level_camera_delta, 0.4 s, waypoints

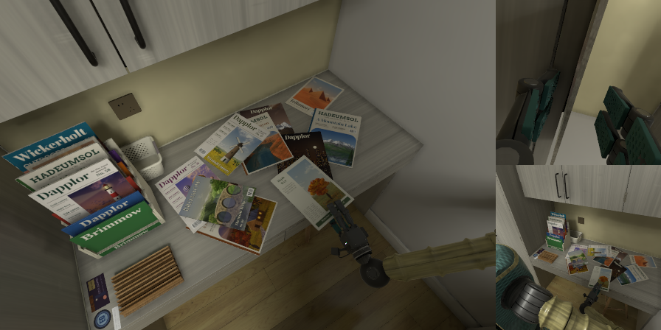R 243 897 393, -38 -1 92, 0 -100 -1, 52. Base. Camera 909, -6 83 56, 100 7 0

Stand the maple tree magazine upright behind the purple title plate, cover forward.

R444501456500553500500 B500500500
